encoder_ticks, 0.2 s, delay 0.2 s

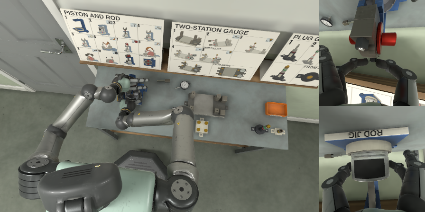R joints 64 5 -121 87 -5 -82 36, 561 60 57, 87 0 -50, 0 100 0, 77, tips 0 -52 145, 23 78 145, 0 43 145, -23 77 145. L joints 28 22 -33 114 -58 -68 -1, 602 52 219, 69 -24 -68, 27 96 -7, 15, tips 0 17 129, 23 -99 133, 0 -15 131, -23 -102 130. Torso joints 849. Base. Camera 156 -157 1307, 27 3 -96, 12 -99 0
2775,2100,667,3043,1995,1115,2456,77,0,-52,145,23,78,145,0,43,145,-23,77,145,2365,2302,1675,3346,1382,1279,2037,15,0,17,129,23,-99,133,0,-15,131,-23,-102,130,849,0,0,2048

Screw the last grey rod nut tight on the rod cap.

2775,2100,667,3044,1994,1114,2456,62,0,-37,145,23,78,145,0,23,142,-23,78,145,2408,2251,1544,3322,1545,1015,2156,14,0,17,129,23,-103,129,0,-15,131,-23,-102,130,849,0,0,2048
